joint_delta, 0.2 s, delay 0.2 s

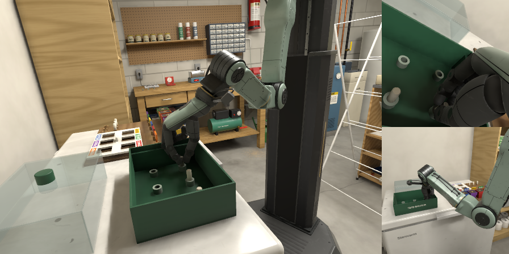R joints -8 6 112 -31 -91 45, 584 -24 45, 3 -3 -100, 70 -71 4, 1, tips 20 46 149, 31 64 149, 8 69 150, -14 50 71. Torso joints 678. Base. Camera 915 393 297, -63 -71 -30, -73 68 -8

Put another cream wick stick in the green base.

R500500501500500500502t500499500i500501500m500501500r500500500 B500500500
